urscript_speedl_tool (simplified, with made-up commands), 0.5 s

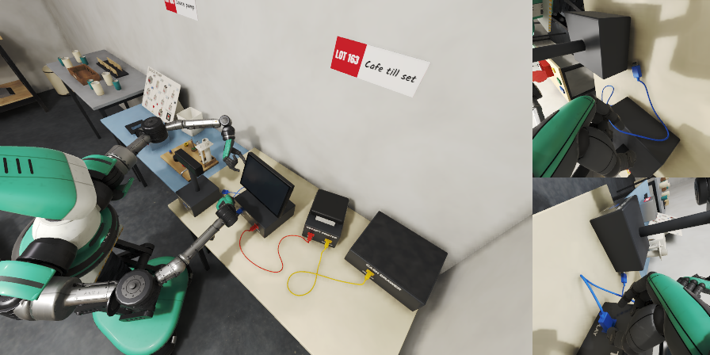R -128 880 600, 40 84 38, -71 2 70, 19, tips 15 23 124, 15 71 125, 7 43 74, -10 40 66, -21 39 59. L -105 817 822, 73 58 -37, 65 -43 62, 20, tips 15 -22 125, 16 -71 125, 7 -43 74, -10 -40 66, -22 -39 59. Base. Camera 963, 2 74 68, 100 -2 0

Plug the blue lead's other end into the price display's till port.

right: speedl(in_tool([0.000, 0.000, 0.000, 0.00, 0.00, 0.00]), a=5)
right: rq_move(202)
right: set_thumb([0.000, 0.000, 0.000])
right: set_index([0.000, 0.000, 0.000])
right: set_middle([0.000, 0.000, 0.000])
right: set_ring([0.000, 0.000, 0.000])
right: set_little([0.000, 0.000, 0.000])
left: speedl(in_tool([0.031, -0.077, -0.080, 0.32, 1.10, -0.90]), a=5)
left: rq_move(201)
left: set_thumb([0.000, 0.000, 0.000])
left: set_index([0.000, 0.000, 0.000])
left: set_middle([0.000, 0.000, 0.000])
left: set_ring([0.000, 0.000, 0.000])
left: set_little([0.000, 0.000, 0.000])
set_base([0.000, 0.000, 0.000])
